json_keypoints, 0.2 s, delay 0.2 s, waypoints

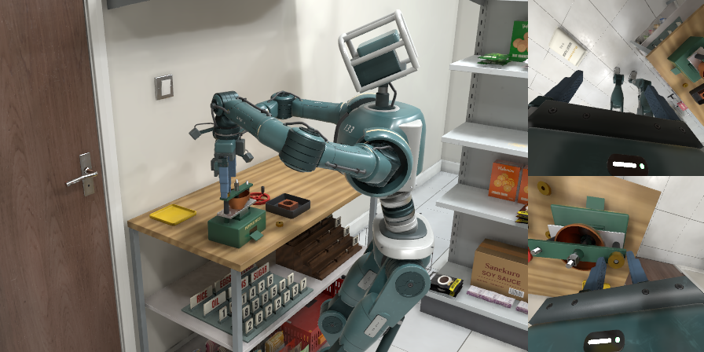R 510 -79 187, 0 0 -100, 8 100 0, 37. L 442 237 354, 0 0 -100, 0 -100 0, 110. Base. Camera 184 1636 904, 11 -93 -35, -99 -11 0
{"right": {"points": [509.2, -79.0, 306.6, 507.5, -108.1, 186.7, 511.9, -50.9, 186.5]}, "left": {"points": [441.9, 237.4, 473.9, 441.8, 172.5, 353.8, 441.9, 302.5, 353.9]}, "base": [0.0, 0.0, 0.000]}

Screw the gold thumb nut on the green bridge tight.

{"right": {"points": [509.9, -79.0, 306.2, 506.4, -88.9, 186.3, 514.2, -70.1, 186.2]}, "left": {"points": [441.9, 237.5, 474.3, 441.8, 172.6, 354.2, 441.9, 302.6, 354.3]}, "base": [-0.3, 0.1, 0.000]}
